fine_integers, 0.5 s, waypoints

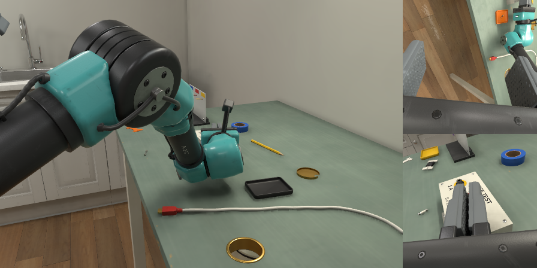R 871 -19 79, 69 72 0, 72 -69 0, 4. L 407 198 348, 67 -4 -74, 47 -75 47, 94. Camera 203 -594 394, 68 65 -35, 69 -73 -1
87088,-1915,7874,-17461,-7424,-17461,368,40723,19846,34761,25161,9360,9478,9400

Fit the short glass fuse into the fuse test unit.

87027,-1850,6939,-17451,-7412,-17456,0,40729,19848,34758,25162,9361,9477,9400
